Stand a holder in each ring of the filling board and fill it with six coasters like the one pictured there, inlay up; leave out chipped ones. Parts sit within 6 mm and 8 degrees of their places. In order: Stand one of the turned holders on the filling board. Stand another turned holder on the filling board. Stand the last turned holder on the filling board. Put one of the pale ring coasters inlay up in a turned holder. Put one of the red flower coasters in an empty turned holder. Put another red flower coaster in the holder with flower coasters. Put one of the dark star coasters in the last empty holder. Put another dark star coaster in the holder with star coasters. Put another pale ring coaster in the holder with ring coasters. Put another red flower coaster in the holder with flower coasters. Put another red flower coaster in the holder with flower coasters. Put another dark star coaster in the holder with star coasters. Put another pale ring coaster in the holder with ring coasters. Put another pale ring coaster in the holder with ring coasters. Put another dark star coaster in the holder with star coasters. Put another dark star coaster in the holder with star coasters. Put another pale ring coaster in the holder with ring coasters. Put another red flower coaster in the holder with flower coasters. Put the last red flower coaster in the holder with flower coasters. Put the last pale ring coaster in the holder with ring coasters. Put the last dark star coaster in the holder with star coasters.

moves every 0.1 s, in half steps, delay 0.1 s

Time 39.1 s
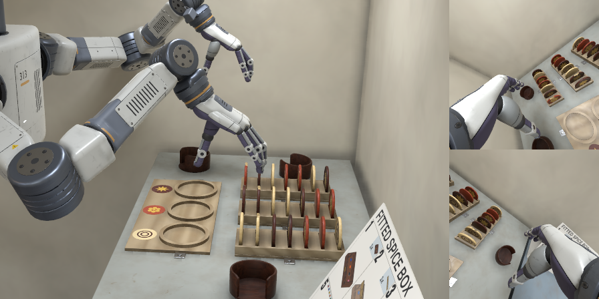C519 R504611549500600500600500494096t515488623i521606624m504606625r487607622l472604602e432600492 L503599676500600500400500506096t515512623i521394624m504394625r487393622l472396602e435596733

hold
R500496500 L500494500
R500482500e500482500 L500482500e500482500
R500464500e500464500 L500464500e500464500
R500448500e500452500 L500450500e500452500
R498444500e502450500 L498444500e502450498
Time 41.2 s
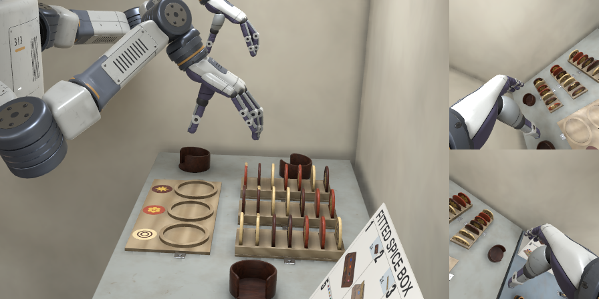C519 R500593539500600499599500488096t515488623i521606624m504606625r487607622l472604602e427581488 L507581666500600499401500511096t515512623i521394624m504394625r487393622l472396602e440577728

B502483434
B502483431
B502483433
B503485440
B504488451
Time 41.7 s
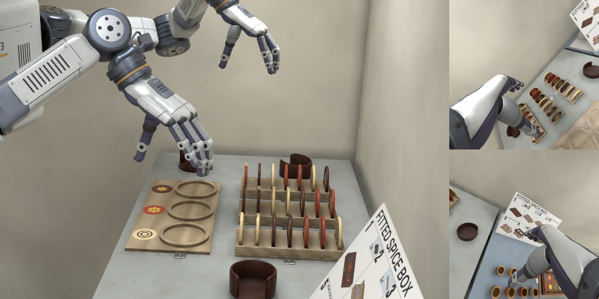C519 R478593497500600500593500464096t515488623i521606624m504606625r487607622l472604602e396581467 L515581619500600500406500535096t515512623i521394624m504394625r487393622l472396602e465577697

B503492465
B501496482
hold
hold
hold
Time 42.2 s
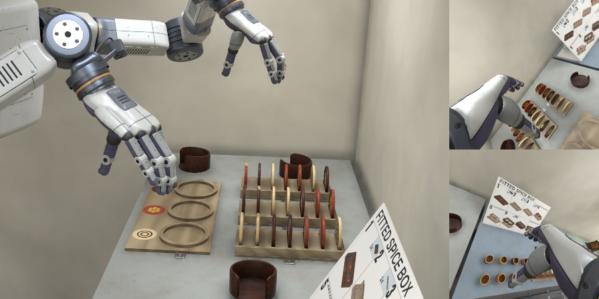C519 R469593484500600500590500456096t515488623i521606624m504606625r487607622l472604602e380581460 L516581603500600500410500543096t515512623i521394624m504394625r487393622l472396602e475577681

hold
hold
hold
hold
hold
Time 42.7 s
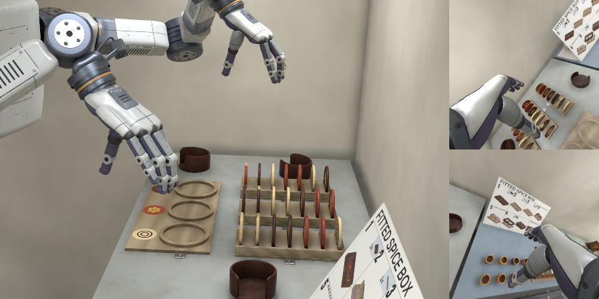C519 R469593485500600500590500456096t515488623i521606624m504606625r487607622l472604602e381581460 L516581603500600500410500543096t515512623i521394624m504394625r487393622l472396602e474577681

hold
hold
hold
Lr500503501
Li501500500m501500500r500525500l501510505
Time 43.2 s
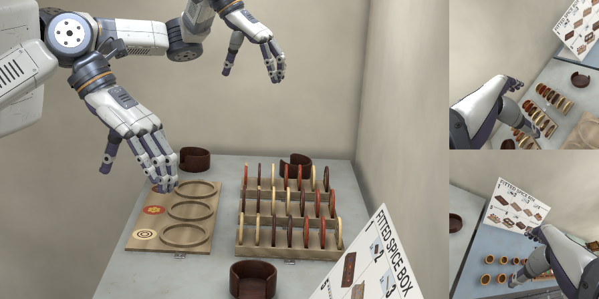C519 R469593485500600500590500456096t515488623i521606624m504606625r487607622l472604602e381581460 L516581603500600500410500543096t515512623i521394624m504394625r487393622l472396602e474577681

Li502500500m502500500r501555484l504540505
Li502500500r502559458l507562483
Lr502537446l506552456
Lr501512463l503524456
Lr501501485l500502476
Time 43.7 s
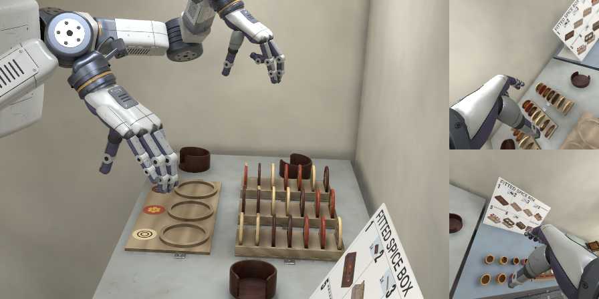C519 R469593485500600500590500456096t515488623i521606624m504606625r487607622l472604602e381581460 L516581603500600500410500543096t515512623i523394624m506394625r490460574l479462576e474577681

Lr500500496l500499492
L503504503t500494501i501509501m500507500r500500498l500499496
L508514517500498500500t500488501i501515501m500512500
L519528536500496500500t500487501i500514500m500512500
L534548562500494500500t500487500i500511500m500512500
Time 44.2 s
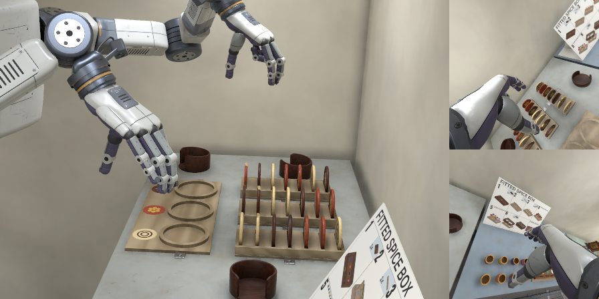C519 R469593485500600500590500456096t515488623i521606624m504606625r487607622l472604602e381581460 L518583606500600500409500542079t515501624i524409625m506405625r490460566l478461560e472578685

L545566584500492500500t500488500i500512500m500512500
L550574595500490500500t500487500i500513500m500512500
L551574597500490500500t500487500i500512500m500512500
L550574595500490500500t500489500i500512500m500512500
L550576595500490500500t500490500i500505500m500512500
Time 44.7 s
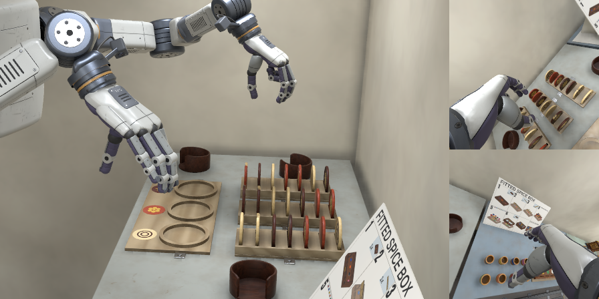C519 R469593485500600500590500456096t515488623i521606624m504606625r487607622l472604602e381581460 L529600627500600500406500535046t515484624i524425625m506421625r490460566l478461560e462579698

L550576595500492498500t500491500i500505500m500505500
L550574595500492498500t500497500i500503500m500505500
L550574595500490500500t500497500
L552576594500490500500t500497499i500502499m500503499
L552576594500490500500t501487497i499507499m500507498r500500497l501500498
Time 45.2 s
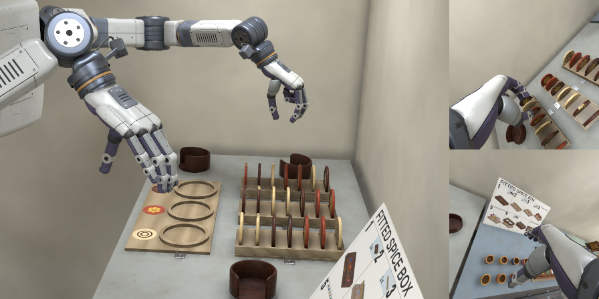C519 R469593485500600500590500456096t515488623i521606624m504606625r487607622l472604602e381581460 L542619652499600500404500528028t515475624i524432625m506432625r490460566l478461560e452578707

L550576595501490498500t500495499i500503499m500503499r500500499l501500499
L550576595501490498500t501491498i499505499m500505499r500500498l501500498e505512495
L550574595500490500500t499506502i500496501m500497501r500500502l500500501
L552574596500490500500
L552576592500490500500
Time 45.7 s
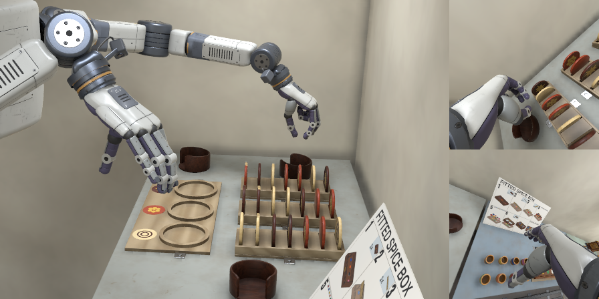C519 R469593485500600500590500456096t515488623i521606624m504606625r487607622l472604602e381581460 L555639677499600500402500519018t515469623i523435625m506435624r490460565l479461559e453581706

L548574587501490498500
L544570578501492498500
L530556554500494500500t500501500
L518540531500496500500
L509520510
